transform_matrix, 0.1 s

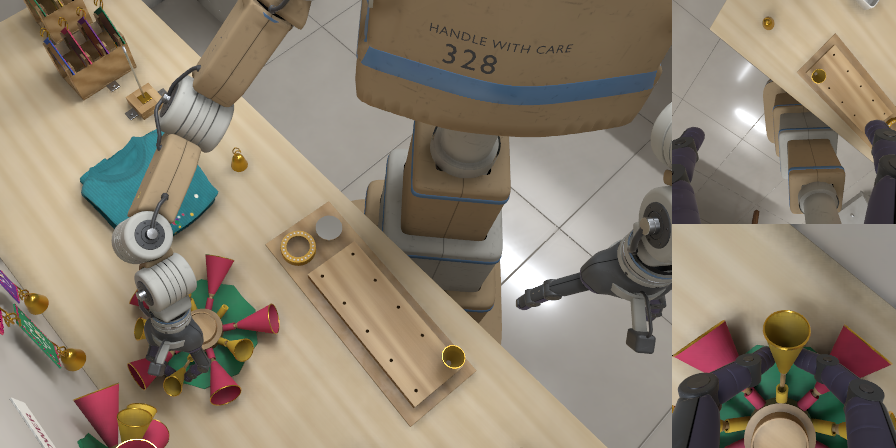R 455 -466 71, 36 -4 -93, -10 -99 0, 12, tips 0 -14 146, 0 15 146. L 400 91 426, 0 0 -100, 0 -100 0, 126, tips 0 75 146, 0 -74 147. Base. Camera 658 -201 1130, -43 -2 -90, -9 100 2
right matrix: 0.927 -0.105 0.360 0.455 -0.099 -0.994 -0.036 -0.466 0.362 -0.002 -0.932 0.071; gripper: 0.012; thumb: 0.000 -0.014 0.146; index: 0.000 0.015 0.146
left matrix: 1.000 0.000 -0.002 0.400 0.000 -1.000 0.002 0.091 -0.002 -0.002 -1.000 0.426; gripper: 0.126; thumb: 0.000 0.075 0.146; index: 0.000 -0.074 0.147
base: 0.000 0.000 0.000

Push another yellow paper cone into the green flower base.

right matrix: 0.926 -0.105 0.362 0.452 -0.098 -0.994 -0.038 -0.465 0.364 0.000 -0.931 0.068; gripper: 0.000; thumb: 0.000 -0.010 0.144; index: 0.000 0.009 0.144
left matrix: 1.000 0.000 -0.001 0.399 0.000 -1.000 0.001 0.091 -0.001 -0.001 -1.000 0.426
